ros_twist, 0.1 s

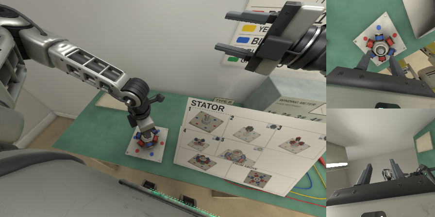R 437 -25 1219, 34 94 0, 0 0 -100, 50. L 293 159 898, 0 0 -100, -70 -72 0, 52. Base. Head 18 51. Camera 112 23 1304, 60 19 -78, 31 -95 0

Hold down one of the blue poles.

right_twist: {linear: {x: 0.000, y: 0.000, z: 0.000}, angular: {x: 0.00, y: 0.00, z: 0.00}}
right_gripper: {position: 0.050}
left_twist: {linear: {x: 0.002, y: 0.001, z: 0.190}, angular: {x: 0.00, y: 0.00, z: 0.00}}
left_gripper: {position: 0.052}
cmd_vel: {linear: {x: 0.000, y: 0.000}, angular: {z: 0.00}}
head: {pan: 0.00, tilt: 0.00}
